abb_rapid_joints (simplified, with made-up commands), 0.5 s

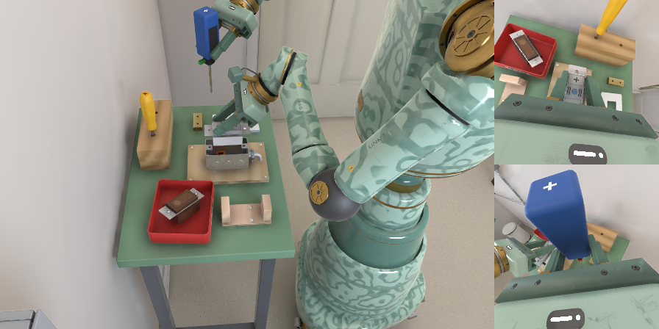R joints 99 47 -122 114 16 -16 -97, 507 -86 244, 52 68 -51, 79 -62 -3, 42. L joints 34 14 -64 110 31 -122 -65, 460 55 140, 69 13 -71, 20 -98 1, 32. Torso joints 400. Base. Camera 323 740 769, 7 -67 -74, -99 -12 2
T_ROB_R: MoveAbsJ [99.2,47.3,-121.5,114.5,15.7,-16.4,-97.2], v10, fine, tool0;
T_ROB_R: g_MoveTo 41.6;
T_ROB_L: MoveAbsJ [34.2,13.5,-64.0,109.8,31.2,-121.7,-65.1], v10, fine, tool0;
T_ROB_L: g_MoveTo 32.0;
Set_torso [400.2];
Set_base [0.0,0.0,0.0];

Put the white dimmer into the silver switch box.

T_ROB_R: MoveAbsJ [99.2,47.5,-121.4,114.6,15.6,-16.4,-97.2], v10, fine, tool0;
T_ROB_R: g_MoveTo 31.1;
T_ROB_L: MoveAbsJ [34.3,13.9,-65.3,108.4,29.9,-119.1,-64.9], v20, fine, tool0;
T_ROB_L: g_MoveTo 23.9;
